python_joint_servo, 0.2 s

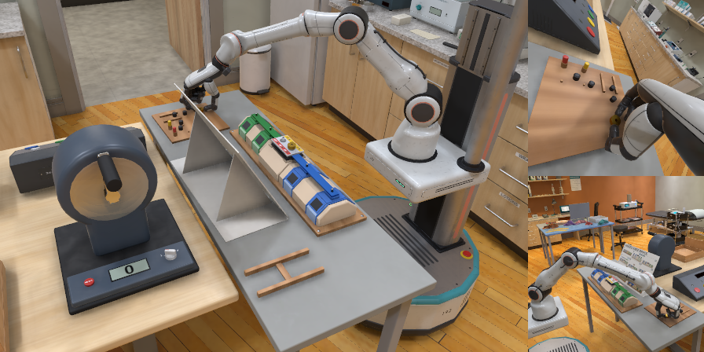R joints 42 43 68 6 39 -35, 686 -488 8, 0 1 -100, 89 -46 0, 10, tips 24 43 154, 25 88 157, 9 62 105, -14 57 94, -30 56 85. Torso joints 321. Base. Camera 1107 1013 825, -34 -73 -59, -91 41 2
arm.servo_j([0.731, 0.752, 1.189, 0.101, 0.683, -0.606])
arm.gripper.move(0.010)
arm.move_thumb(0.024, 0.043, 0.154)
arm.move_index(0.025, 0.088, 0.157)
arm.move_middle(0.009, 0.062, 0.105)
arm.move_ring(-0.014, 0.057, 0.094)
arm.move_little(-0.030, 0.056, 0.085)
torso.move(0.321)
base.move(0.000, 0.000, 0.000)

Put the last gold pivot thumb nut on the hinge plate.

arm.gripper.move(0.011)
arm.move_thumb(0.024, 0.043, 0.153)
arm.move_index(0.025, 0.087, 0.156)
arm.move_middle(0.009, 0.062, 0.104)
arm.move_little(-0.030, 0.056, 0.084)
